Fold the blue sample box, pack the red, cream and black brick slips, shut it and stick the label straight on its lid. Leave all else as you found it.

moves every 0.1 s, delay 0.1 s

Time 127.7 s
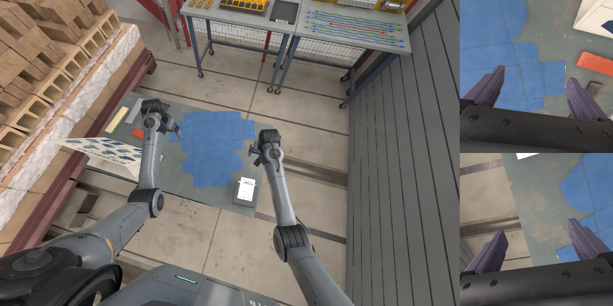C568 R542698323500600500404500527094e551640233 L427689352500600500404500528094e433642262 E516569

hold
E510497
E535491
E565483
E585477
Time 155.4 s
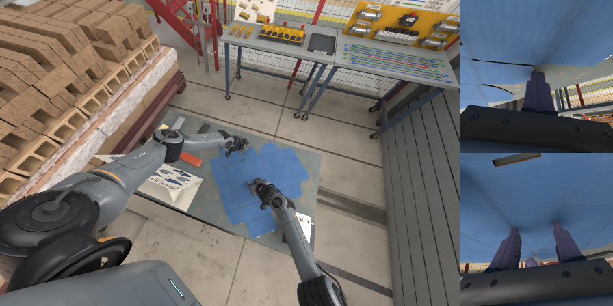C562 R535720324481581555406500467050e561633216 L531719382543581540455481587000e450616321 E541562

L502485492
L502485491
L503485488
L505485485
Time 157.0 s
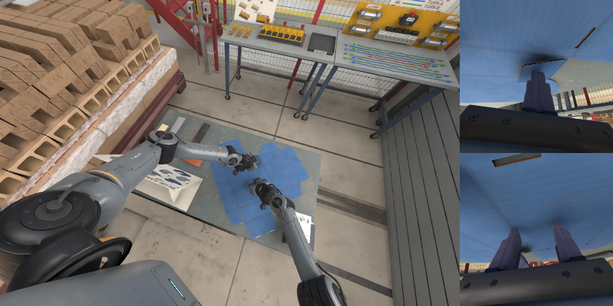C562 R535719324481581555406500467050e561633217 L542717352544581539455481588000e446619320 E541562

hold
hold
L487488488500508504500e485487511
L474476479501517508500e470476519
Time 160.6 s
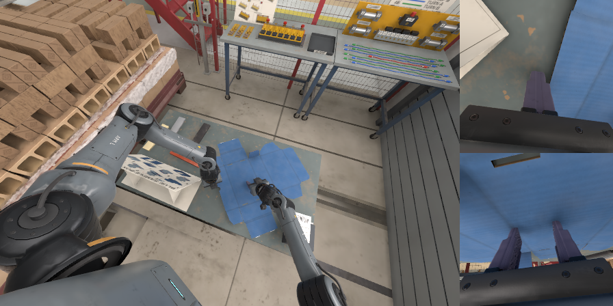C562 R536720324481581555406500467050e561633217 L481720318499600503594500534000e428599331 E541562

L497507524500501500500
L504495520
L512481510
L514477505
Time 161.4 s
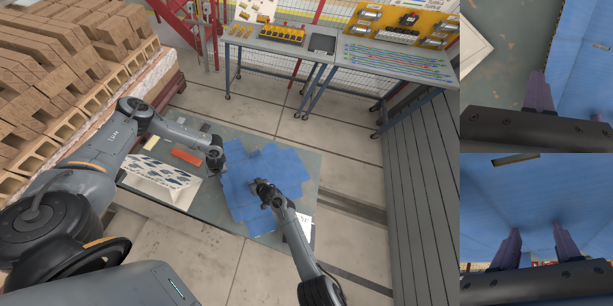C562 R536720324481581555405500467049e562632217 L488709329497600503595502532000e433594334 E541562

L538497510
L539505510e531503499
L531509508
L526513508
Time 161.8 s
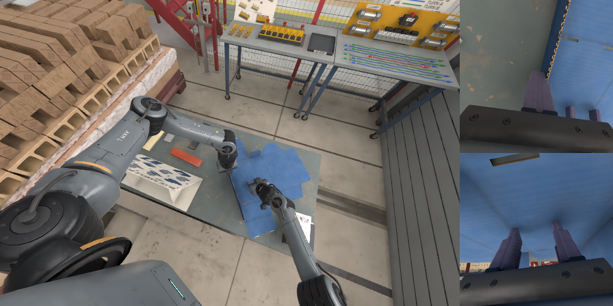C562 R536719324481581555406500467049e561633217 L503709334498600503595501532000e445595333 E541562

L522518507
L516522504
L509519503
L502497502501498499500
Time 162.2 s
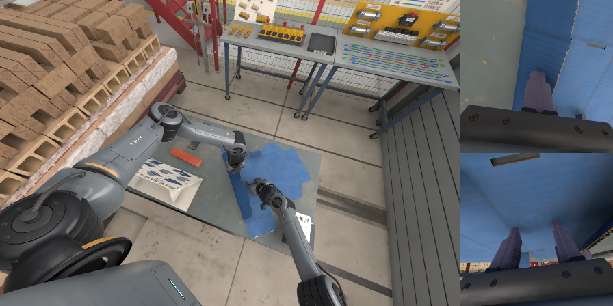C562 R536720324481581555406500467049e561633216 L510714336498600503595501532000e452599331 E541562

L496477502501496497500
R499500500500500500500 L499502499500500500500
R500500501
hold
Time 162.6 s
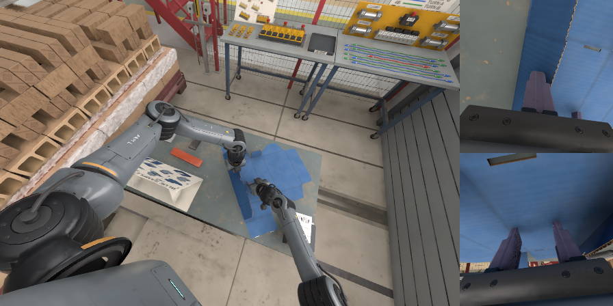C562 R536719324481581555406500467050e561633217 L510712337499600503594500533000e452598331 E541562

hold
hold
R500502499 L494486503500495496500
R500504499 L489470509500490492500
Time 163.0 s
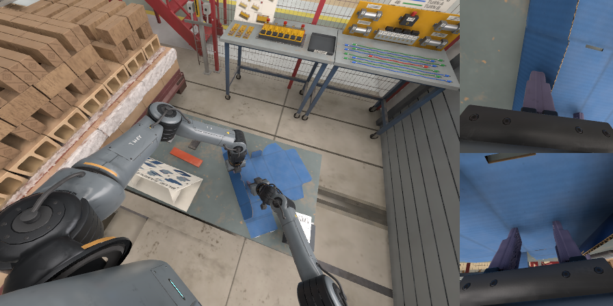C562 R536719324481581555406500467050e561632217 L509710337501600503593498536000e448597332 E541562

R499506499 L486470514500487490500
R499508499 L484481513499486490500
L475488512499487492500
L468490515500488493500e454488498
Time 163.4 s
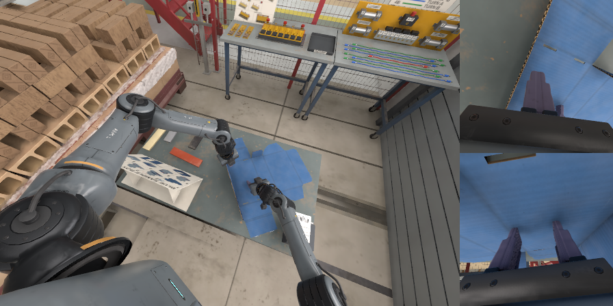C562 R536719324481581556406500467050e561632217 L503701342514599504584486552000e433592334 E541562

L461495518500492495500e458488496
L457501518e463490494
L457508518
L463516518500500499500
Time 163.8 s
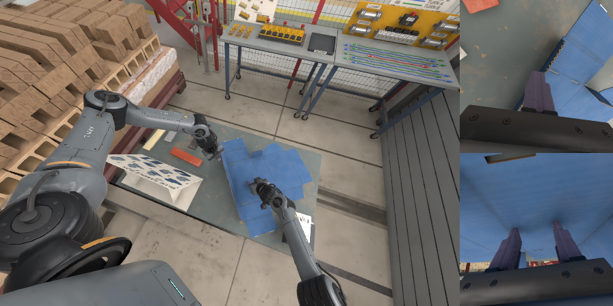C562 R536719324481581556406500467050e561632217 L486699350519598506578482559000e415588333 E541562

L478530515
L496539511
L517535510
L530524513
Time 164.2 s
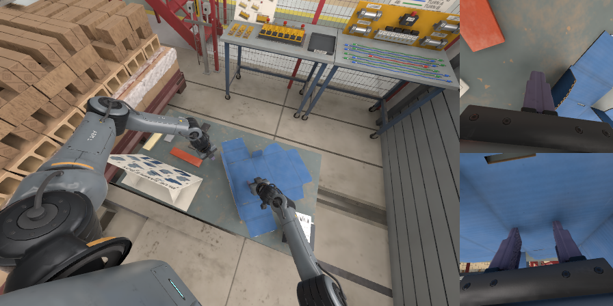C562 R536719324481581556406500467050e561632217 L480713356520598505578481559000e414592331 E541562

L530512517
L524502519
L523493513e524499503
L528487503
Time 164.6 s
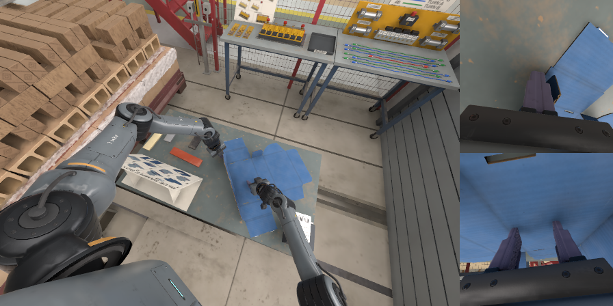C562 R536719324481581556406500467050e561632217 L492717363520598505578481560000e429599332 E541562

L529488495
L527492490
L525499486497500500500
L522504484494501499500
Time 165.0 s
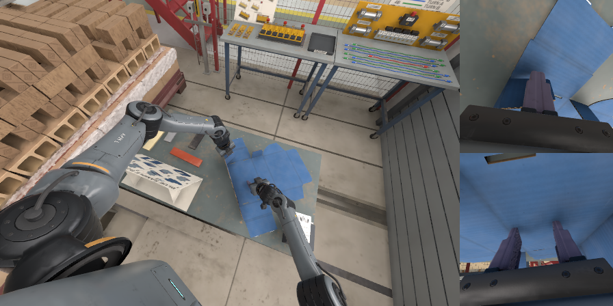C562 R536720324481581556406500467050e561632217 L506713360520598504578482560000e439599332 E541562

L515509479491502501500
L506513474490502504500
L499515472492501509500
L493515471495500512500
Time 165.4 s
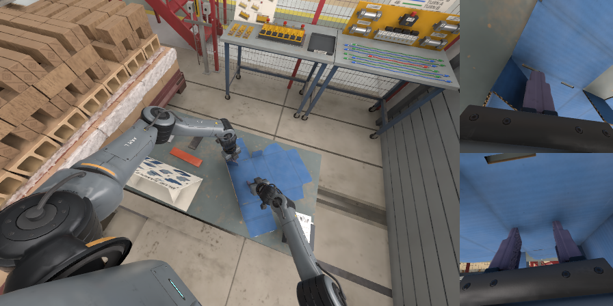C562 R536720324481581556406500467050e561632217 L510717351516598492580492560000e446601331 E541562

L493512469500500513500
L492510468504500512500
L495506476505500508500
L494505484503500505500e505500499
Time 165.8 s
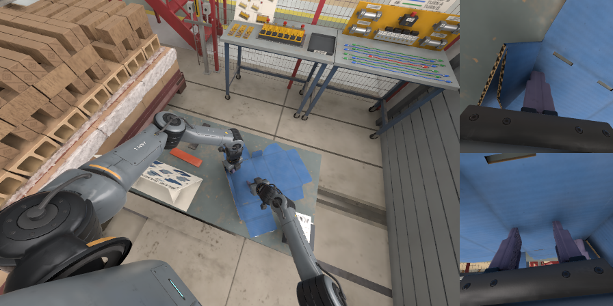C562 R536720324481581555406500467050e561633217 L508721338498600495580505560000e454605327 E541562

hold
hold
hold
L515497494498495500540
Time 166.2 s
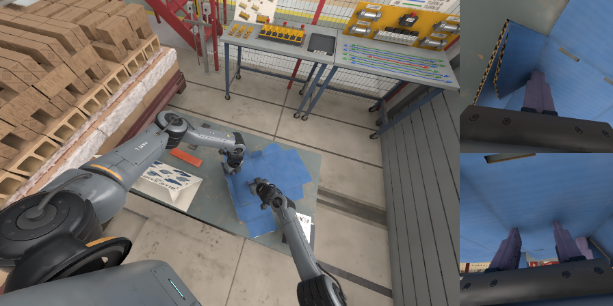C562 R536720324481581555406500467050e561632217 L508721337496600497580505560000e455604328 E541562

L533491495498488498540
L533489498499478495540
R500505498 L516490502499468493540
R502491497499502499500 L507492501499464492540
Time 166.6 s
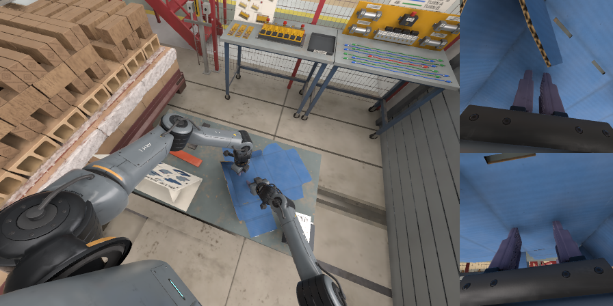C562 R536719324481581556406500467050e561632217 L519717336504600495557502582029e457606327 E541562

R505477497498504499500 L506493501499463491540
R505480500499503500500 L506494501499463491540
R502493501 L504494503500464491532e473505500
L503494502500464491500
